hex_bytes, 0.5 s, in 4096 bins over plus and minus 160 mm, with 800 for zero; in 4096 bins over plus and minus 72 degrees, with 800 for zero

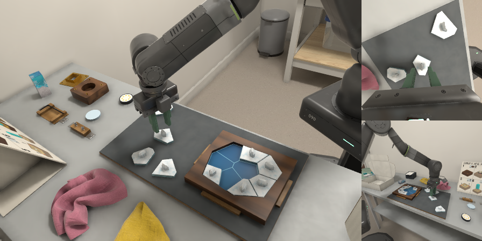R -107 524 569, 0 100 0, 79 0 61, 32. Base. Camera 1386, -7 67 74, 100 10 0

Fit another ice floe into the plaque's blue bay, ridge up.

80580287B800800800B67800800800
